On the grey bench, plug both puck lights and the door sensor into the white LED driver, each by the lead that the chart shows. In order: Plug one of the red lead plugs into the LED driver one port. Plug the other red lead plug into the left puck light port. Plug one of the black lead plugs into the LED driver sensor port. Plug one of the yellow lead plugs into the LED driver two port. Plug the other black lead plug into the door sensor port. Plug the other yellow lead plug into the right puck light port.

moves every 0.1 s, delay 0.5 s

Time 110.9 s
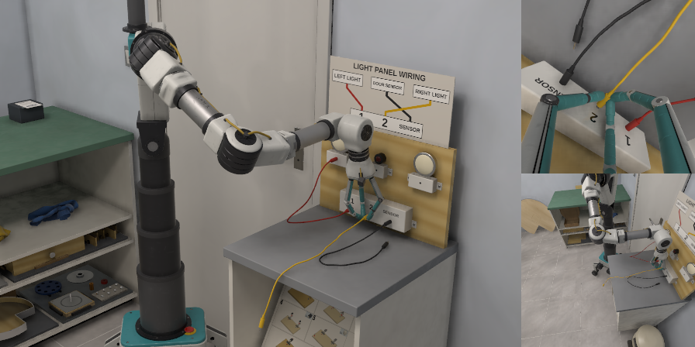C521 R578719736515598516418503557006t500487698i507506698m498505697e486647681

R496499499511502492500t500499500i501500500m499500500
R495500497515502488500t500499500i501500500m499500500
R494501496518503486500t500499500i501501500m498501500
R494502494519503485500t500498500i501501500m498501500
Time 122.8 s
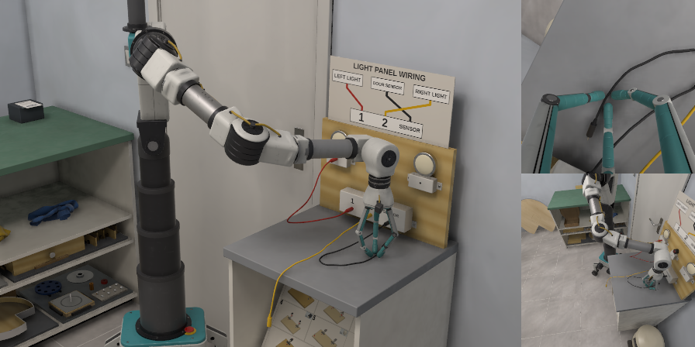C521 R581730697500600499421500561013t500487699i511506699m489507699e491642682

Rt500506500i495497500m505497500
Rt500507499i495496499m505497499
Rt500508499i494496499m506496499
Ri493495499m507496499
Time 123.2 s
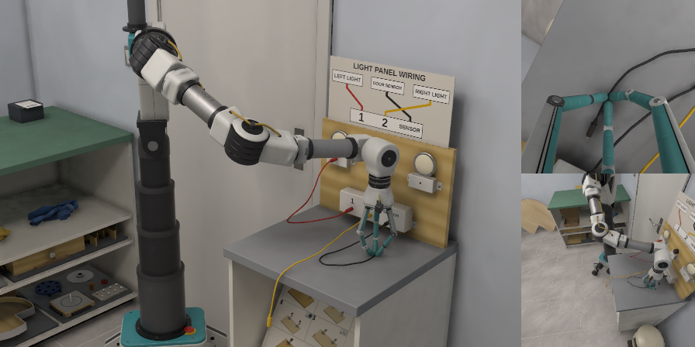C521 R581730698500600499421501561004t500493700i507504700m492505700e491642682

hold
Rt500507497i494495497m506496497
Rt500512495i488492494m512492494
Rt500516494i483489492m517490492
R498502499500501500500t500517494i482488492m518489492
R499502496500503500500
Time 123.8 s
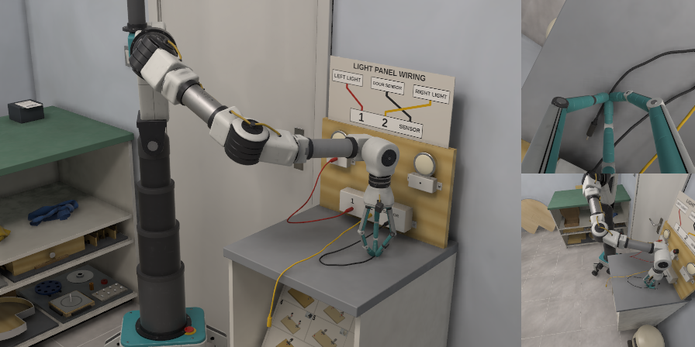C521 R581729697500600499421501561000t500495702i505504701m494504701e491642682

R501501491500505500500
R503501485500508501500i483488492m517488492
R506501480500510501500
R507500478500512500500
